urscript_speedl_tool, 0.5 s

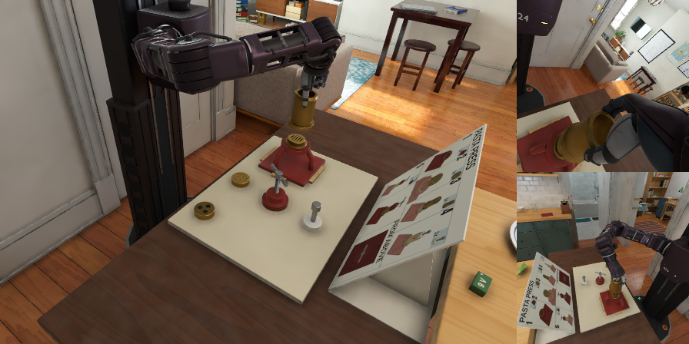R 149 373 802, 1 100 0, 17 0 98, 51, tips 12 7 105, 20 70 105, 4 70 105, -8 35 47, -18 35 43. Base. Camera 1449, 5 61 79, 100 -7 0

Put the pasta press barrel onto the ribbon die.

speedl(in_tool([0.004, 0.002, 0.043, 0.00, -0.01, -0.18]), a=5)
rq_move(141)
set_thumb([0.000, 0.000, 0.000])
set_index([0.000, 0.000, 0.000])
set_middle([0.000, 0.000, 0.000])
set_ring([0.000, 0.000, 0.000])
set_little([0.000, 0.000, 0.000])
set_base([0.000, 0.000, 0.000])
